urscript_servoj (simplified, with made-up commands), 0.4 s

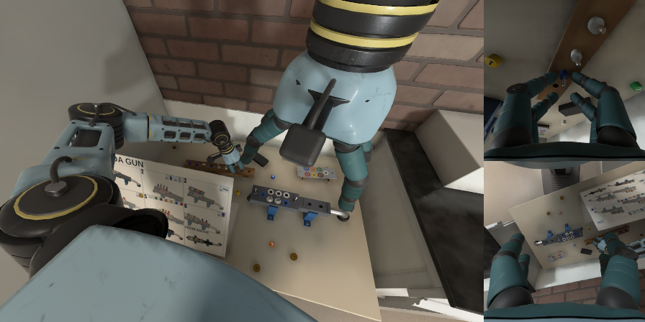R joints 136 11 -85 100 137 -94 3, 264 41 1315, 0 0 -100, 0 100 0, 112, tips 19 -66 131, 19 66 131, -19 66 131, -19 -66 131. L joints 68 63 -97 99 -104 50 86, 481 274 889, 20 -19 -96, 69 73 1, 19, tips 19 17 131, 19 -18 131, -19 -17 131, -19 18 131. Torso joints 804. Base. Camera 117 39 1496, 52 30 -80, 50 -86 0
right: servoj([2.3760, 0.1963, -1.4783, 1.7465, 2.3949, -1.6487, 0.0522])
right: rq_move(0)
right: set_thumb([0.019, -0.066, 0.131])
right: set_index([0.019, 0.066, 0.131])
right: set_middle([-0.019, 0.066, 0.131])
right: set_ring([-0.019, -0.066, 0.131])
left: servoj([1.1819, 1.1040, -1.6863, 1.7298, -1.8219, 0.8674, 1.5010])
left: rq_move(212)
left: set_thumb([0.019, 0.017, 0.131])
left: set_index([0.019, -0.018, 0.131])
left: set_middle([-0.019, -0.017, 0.131])
left: set_ring([-0.019, 0.018, 0.131])
set_torso([0.804])
set_base([0.000, 0.000, 0.0000])

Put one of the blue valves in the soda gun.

right: servoj([2.3758, 0.1959, -1.4784, 1.7448, 2.3949, -1.6497, 0.0512])
left: servoj([1.1794, 1.1019, -1.6867, 1.7257, -1.8179, 0.8631, 1.4978])
left: rq_move(255)
left: set_thumb([0.019, 0.010, 0.131])
left: set_index([0.019, -0.012, 0.131])
left: set_middle([-0.019, -0.009, 0.131])
left: set_ring([-0.019, 0.010, 0.131])
